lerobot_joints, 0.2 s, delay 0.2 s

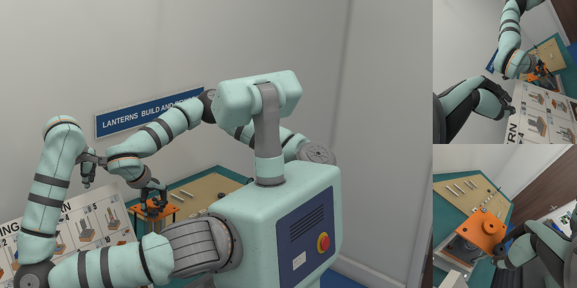R joints 123 21 -95 87 -113 138 -44, 406 2 173, 0 0 -100, -23 -97 0, 19, tips 13 17 105, 13 61 106, 5 37 62. L joints 61 52 8 123 139 -132 59, 425 200 324, 10 -14 -98, -58 80 -17, 9, tips 13 -29 105, 18 -50 105, 4 -50 106. Torso joints 201. Base. Camera -573 1013 957, 57 -73 -39, -78 -63 5
{"right_j1.pos": 122.6, "right_j2.pos": 20.5, "right_j3.pos": -95.0, "right_j4.pos": 86.8, "right_j5.pos": -112.7, "right_j6.pos": 137.9, "right_j7.pos": -44.3, "right_grip.pos": 23, "right_thumb_x.pos": 12.7, "right_thumb_y.pos": 17.3, "right_thumb_z.pos": 104.7, "right_index_x.pos": 13.0, "right_index_y.pos": 61.0, "right_index_z.pos": 105.6, "right_middle_x.pos": 5.4, "right_middle_y.pos": 36.5, "right_middle_z.pos": 61.9, "left_j1.pos": 60.5, "left_j2.pos": 51.9, "left_j3.pos": 8.2, "left_j4.pos": 122.5, "left_j5.pos": 138.8, "left_j6.pos": -132.0, "left_j7.pos": 59.4, "left_grip.pos": 11, "left_thumb_x.pos": 12.9, "left_thumb_y.pos": -29.0, "left_thumb_z.pos": 104.8, "left_index_x.pos": 17.7, "left_index_y.pos": -50.3, "left_index_z.pos": 105.5, "left_middle_x.pos": 3.5, "left_middle_y.pos": -49.9, "left_middle_z.pos": 105.6, "t1.pos": 201.2, "forward.pos": 0.0, "left.pos": 0.0, "turn_left.pos": 0.0}

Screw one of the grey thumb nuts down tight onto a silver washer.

{"right_j1.pos": 122.2, "right_j2.pos": 20.3, "right_j3.pos": -94.9, "right_j4.pos": 85.6, "right_j5.pos": -112.1, "right_j6.pos": 138.7, "right_j7.pos": -42.8, "right_grip.pos": 14, "right_thumb_x.pos": 12.7, "right_thumb_y.pos": 23.3, "right_thumb_z.pos": 104.7, "right_index_x.pos": 13.0, "right_index_y.pos": 55.0, "right_index_z.pos": 105.6, "right_middle_x.pos": 5.4, "right_middle_y.pos": 36.6, "right_middle_z.pos": 62.0, "left_j1.pos": 60.5, "left_j2.pos": 51.9, "left_j3.pos": 8.3, "left_j4.pos": 122.6, "left_j5.pos": 138.8, "left_j6.pos": -132.0, "left_j7.pos": 59.4, "left_grip.pos": 10, "left_thumb_x.pos": 12.9, "left_thumb_y.pos": -29.0, "left_thumb_z.pos": 104.9, "left_index_x.pos": 17.7, "left_index_y.pos": -50.4, "left_index_z.pos": 104.9, "left_middle_x.pos": 3.6, "left_middle_y.pos": -49.8, "left_middle_z.pos": 105.6, "t1.pos": 201.2, "forward.pos": 0.1, "left.pos": 0.1, "turn_left.pos": 0.0}
